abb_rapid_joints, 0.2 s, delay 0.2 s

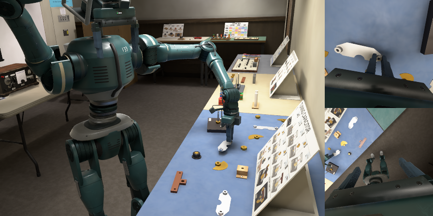R joints 152 27 -121 89 -38 97 -131, 394 -138 510, 0 0 -100, 0 -100 0, 110. L joints 87 73 -120 98 -96 57 44, 391 421 33, 1 -1 -100, -29 96 -1, 15. Torso joints 494. Base. Camera 1123 -587 631, -72 60 -34, 65 76 -4
T_ROB_R: MoveAbsJ [152.1,27.0,-120.9,88.8,-37.7,97.0,-130.5], vmax, fine, tool0;
T_ROB_R: g_MoveTo 110.0;
T_ROB_L: MoveAbsJ [87.0,73.2,-120.0,98.3,-95.9,56.8,44.0], vmax, fine, tool0;
T_ROB_L: g_MoveTo 14.9;
Set_torso [494.4];
Set_base [0.0,0.0,0.0];

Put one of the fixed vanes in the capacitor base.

T_ROB_L: MoveAbsJ [89.9,81.1,-117.5,102.6,-95.7,62.5,7.4], vmax, fine, tool0;
T_ROB_L: g_MoveTo 0.4;
Set_base [-0.1,0.0,0.0];
